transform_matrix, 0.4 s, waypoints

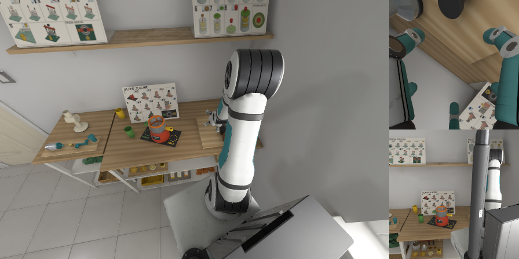R 518 -265 951, 55 -31 -77, 56 83 7, 134, tips 0 -75 147, 71 -23 147, 44 60 147, -44 61 147, -71 -23 147. Base. Camera 9 152 1647, 56 -28 -78, -45 -89 0
matrix: -0.616 0.561 0.552 0.518 0.471 0.825 -0.313 -0.265 -0.631 0.067 -0.773 0.951; gripper: 0.134; thumb: 0.000 -0.075 0.147; index: 0.071 -0.023 0.147; middle: 0.044 0.060 0.147; ring: -0.044 0.061 0.147; little: -0.071 -0.023 0.147
base: 0.000 0.000 0.000

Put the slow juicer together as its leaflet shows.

matrix: -0.772 0.589 0.240 0.457 0.543 0.806 -0.235 -0.389 -0.332 -0.051 -0.942 0.925; ring: -0.045 0.060 0.147; little: -0.072 -0.023 0.147
